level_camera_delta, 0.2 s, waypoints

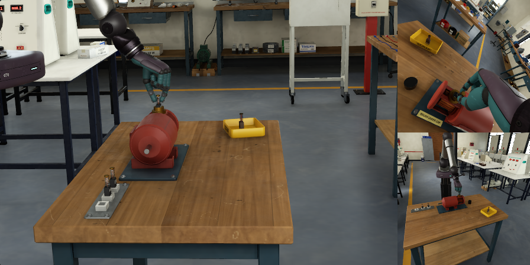R -126 363 1834, 0 100 0, 100 0 -9, 0, tips 15 35 125, 16 57 126, 6 44 66, -10 41 59, -21 41 53. Base. Camera 531, -1 25 97, 100 3 0

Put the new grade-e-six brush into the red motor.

R499511500500500500499t501506498i500495499m500500500r500500500l500500500 B500500500
